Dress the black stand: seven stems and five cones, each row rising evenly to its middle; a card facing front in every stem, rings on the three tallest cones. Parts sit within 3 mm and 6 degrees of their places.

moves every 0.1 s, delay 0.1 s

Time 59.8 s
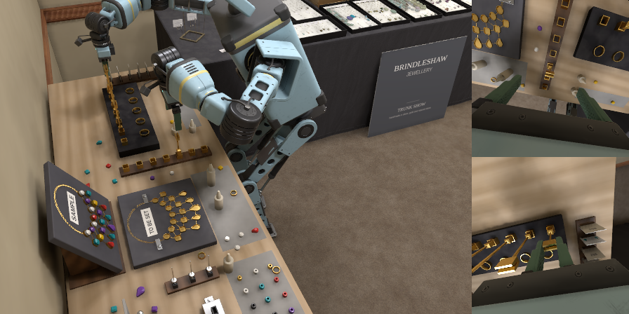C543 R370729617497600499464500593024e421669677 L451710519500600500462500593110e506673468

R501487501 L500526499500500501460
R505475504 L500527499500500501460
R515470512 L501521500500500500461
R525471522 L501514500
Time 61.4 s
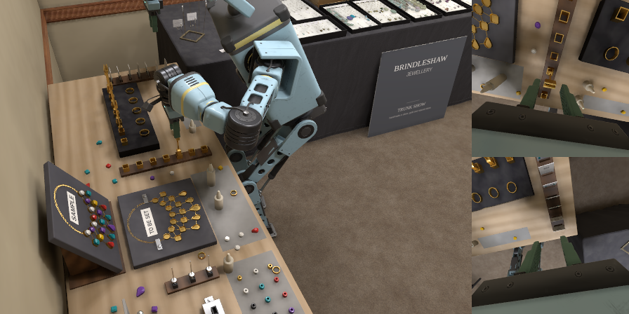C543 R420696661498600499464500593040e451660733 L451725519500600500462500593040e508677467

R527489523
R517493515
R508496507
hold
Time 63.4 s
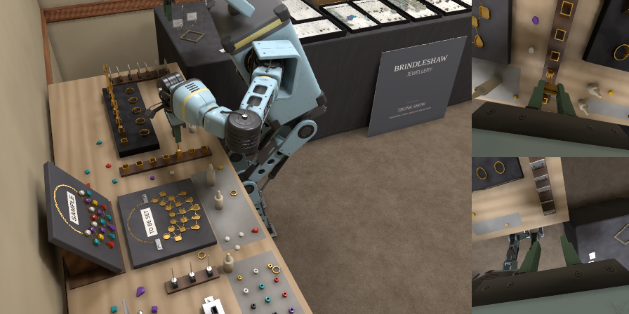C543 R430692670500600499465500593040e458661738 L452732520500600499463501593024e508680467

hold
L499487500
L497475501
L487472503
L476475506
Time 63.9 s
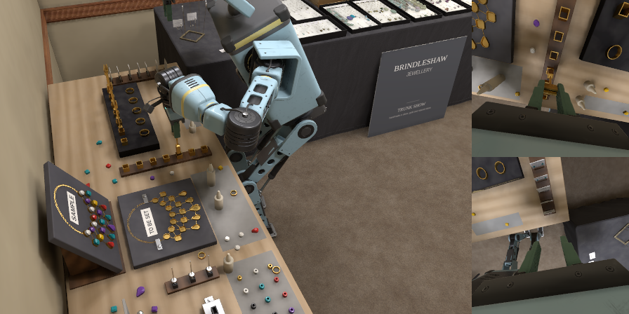C543 R431692670500600499465500593040e458661738 L450724520500600500463500593024e506677468

L462482509
L452490511500499501500e460491518
L448493513
L448493513500500502500
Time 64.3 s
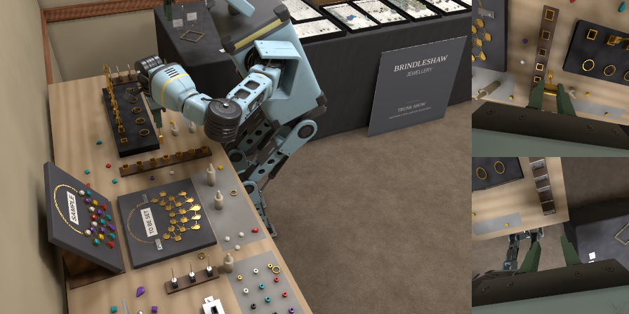C543 R430692670500600499465500593040e458661738 L431718525500600500462500593024e489674475

L448494512
L449494512499500502500
L453495511e468494528
L459498510e474494526
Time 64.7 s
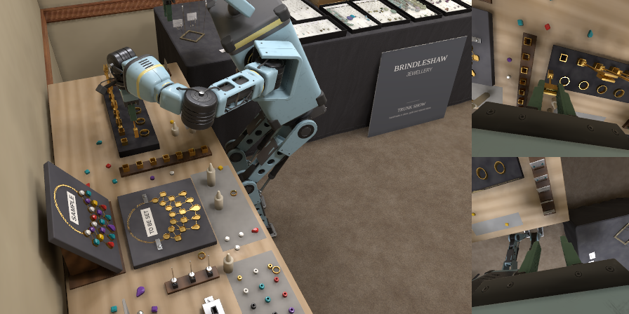C543 R430692670500600500465500593040e458661738 L410715530498600499462500593024e473672487

L472506506
L485513503
L495515500
L499509500
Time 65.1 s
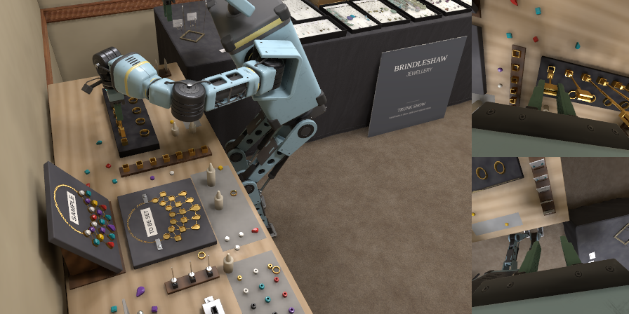C543 R430692670500600499464500593040e458661738 L401719531498600499462500593024e468673492

L500505500
L500503500
hold
hold
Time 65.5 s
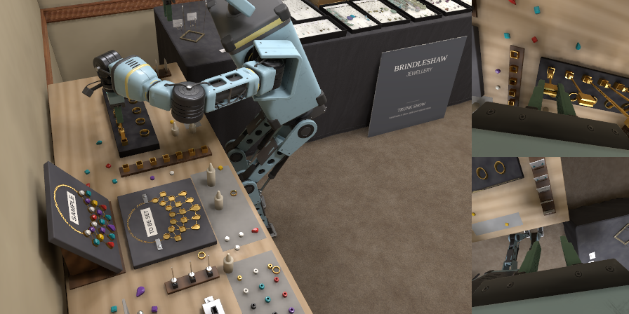C543 R430692670500600499465501593040e458661738 L401721531498600499462500593024e468674492

hold
hold
hold
L501500499
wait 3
L499504501
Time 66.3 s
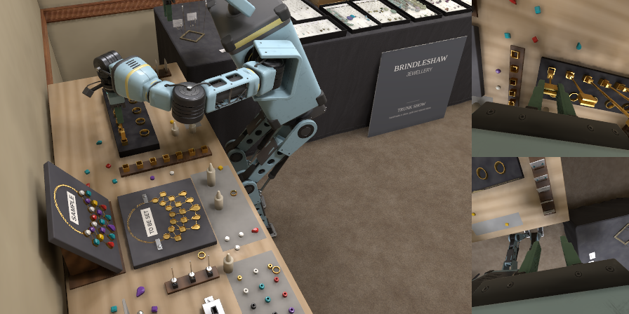C543 R430692670500600499465501593040e458661738 L402721531498600499462500593024e468674492

L499508501500500499500
L498512501
L498512500
L499512499
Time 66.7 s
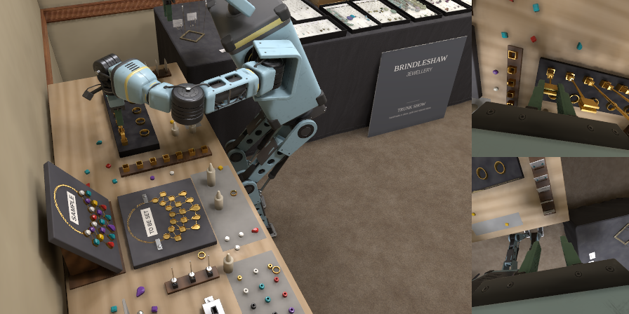C543 R430692670500600499465501593040e458661738 L401724532499600499462500593024e468676492

L499511499
hold
hold
hold
L500501500500500500516
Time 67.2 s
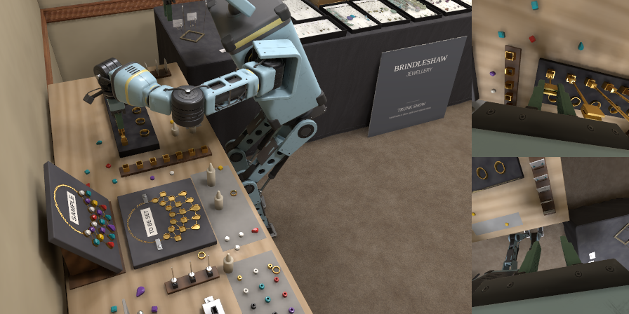C543 R430692670500600499465501593040e458661738 L401727532499600499462500593024e468678493

L500498500
L500488500
L501477500
L505475498
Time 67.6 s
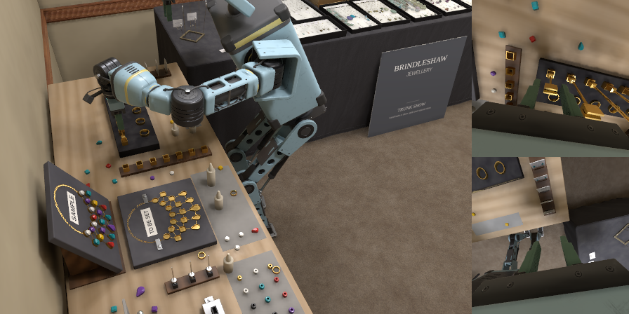C543 R430692670500600499465500593040e458661738 L401724531499600499462500593040e468676493

L513481496500500500508
L527493494e520495480
L539505494e527500474
L544513503501499499500e525505477
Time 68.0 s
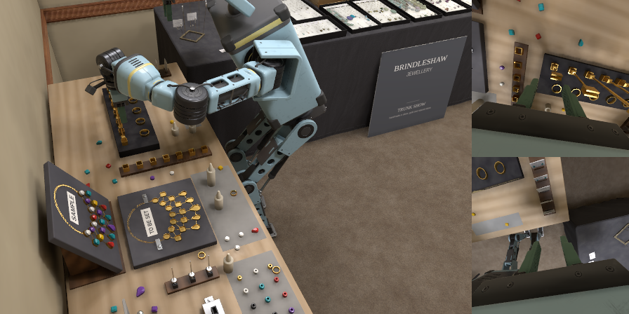C543 R430692670500600499465501593040e458662738 L409719530498600499462500593048e475674485

L544516514
L541518524
L537517531
L535518535
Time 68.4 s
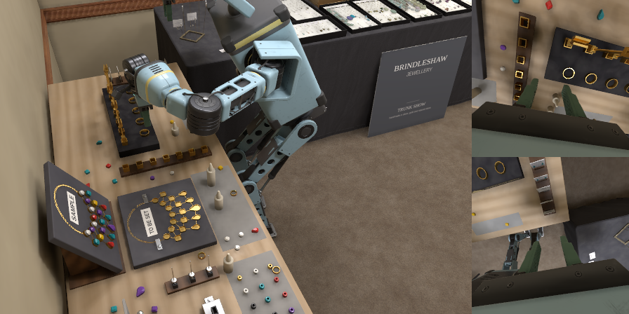C543 R430692670500600499465501594040e458662738 L428726537499600500462500592048e480677481

L533517535
L530516533e490504508
L526515529501500499500e490503508
L518516519
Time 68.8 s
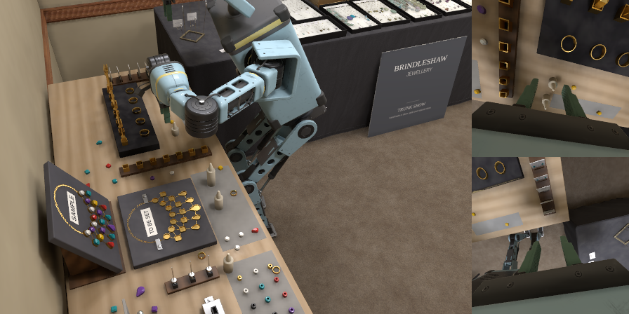C543 R430692670500600499465500593040e458661738 L441733552499600500462500592048e477679484

L509517509
L502512502
L500507500
L500504500
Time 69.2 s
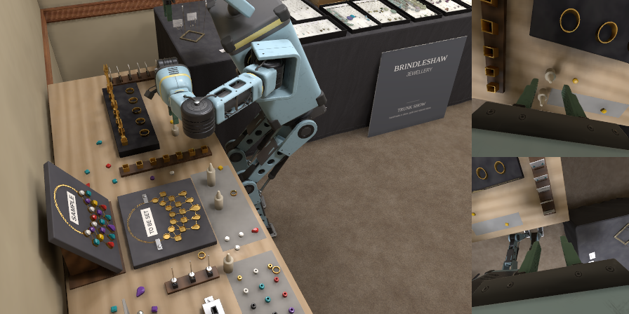C543 R430692670500600499465500593040e458662738 L445739555500600500461499592048e476682484

L500503500
L500502500
hold
hold
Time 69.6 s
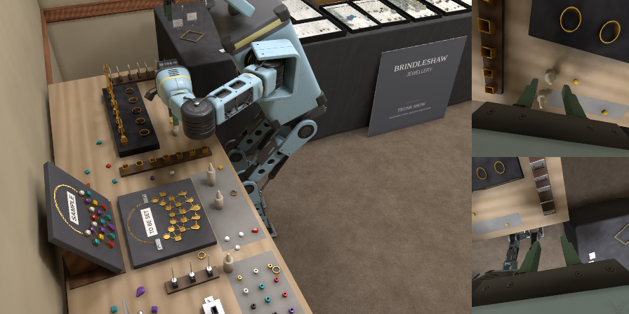C543 R430692670500600499465500593040e458662738 L445740555500600501461499592048e476683484

L500508500500501500500
L500517500499501500500
L500524500
L500525500
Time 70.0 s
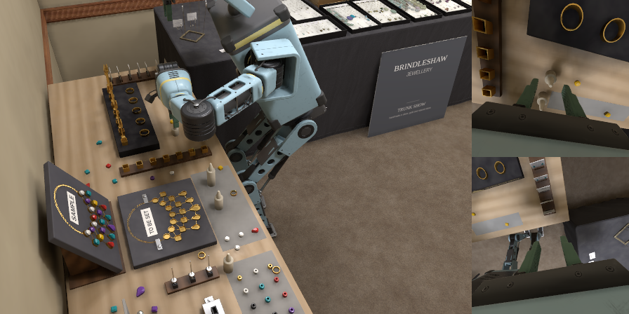C543 R430692670500600499465500593040e458662738 L445745555500600500462500593048e475686485

L500521500
L500514500
L500507500
hold
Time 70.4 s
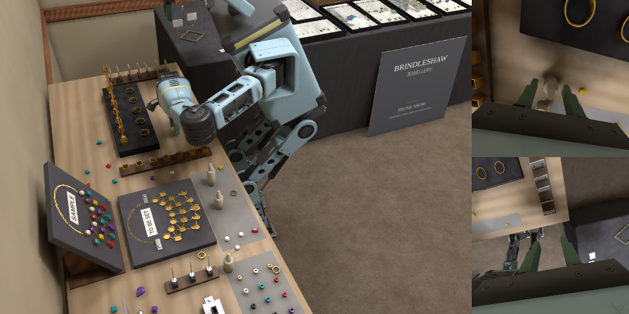C543 R430692670500600499465500593040e458662738 L445753555500600500462500593048e475690485

hold
L500500500500500499460
L500500500500500499460
L500500500500500500460
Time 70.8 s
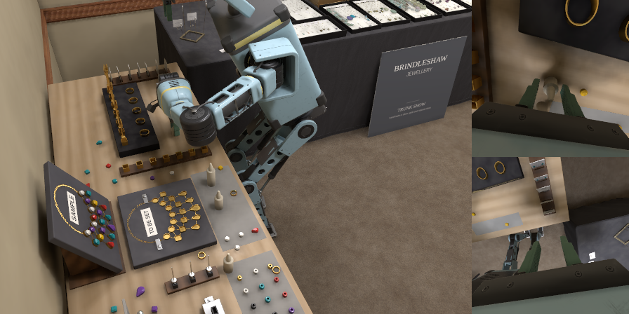C543 R430692670500600499465501593040e458662738 L445753555501600500462501593028e475690485

L500500500500500500472
hold
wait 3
L499489500
L495478498e500485498
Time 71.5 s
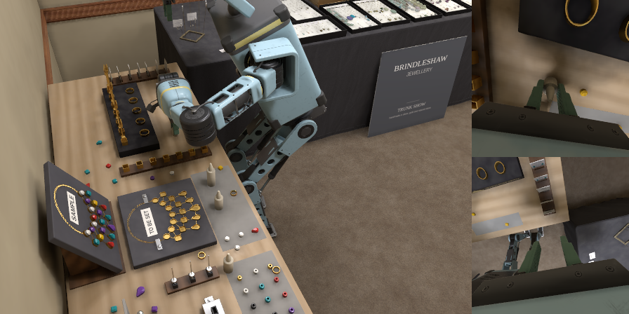C543 R430692670500600499465501593040e458662738 L445753555501600500462501593027e475689485

L483471494
L470471490
L460475487
L456481485500500501500
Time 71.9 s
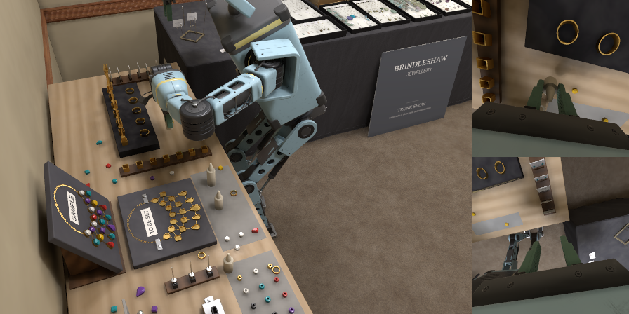C543 R430692670500600499465500593040e458661738 L436741552501600500462500593027e474683486

L458486486
L464491489e491493509
L476502492
L488512496
